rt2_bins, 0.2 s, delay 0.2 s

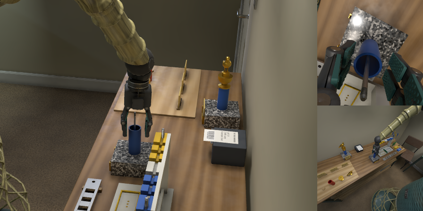R 584 -394 135, -3 1 -100, 96 -27 -3, 56. Camera 192 -1682 940, 30 83 -47, 95 -32 4

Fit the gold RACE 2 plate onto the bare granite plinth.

0 144 150 143 128 127 126 127
